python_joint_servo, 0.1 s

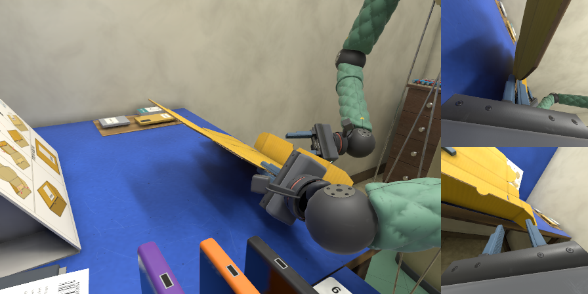R joints -6 30 -55 101 -85 -69 67, 517 -148 826, 98 -21 0, -16 -73 67, 46. L joints 20 26 -38 76 118 -64 137, 718 58 881, -2 -99 -16, -58 -12 81, 2. Torso joints 945. Base. Camera 980 496 1145, -32 -86 -40, -94 34 3
right.servo_j([-0.103, 0.521, -0.961, 1.754, -1.492, -1.207, 1.173])
right.gripper.move(0.046)
left.servo_j([0.356, 0.448, -0.658, 1.325, 2.052, -1.119, 2.398])
left.gripper.move(0.002)
torso.move(0.945)
base.move(0.000, 0.000, 0.000)

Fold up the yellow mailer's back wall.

right.servo_j([-0.130, 0.592, -0.907, 1.900, -1.161, -1.083, 1.187])
left.servo_j([0.351, 0.442, -0.645, 1.325, 2.003, -1.094, 2.253])
left.gripper.move(0.000)
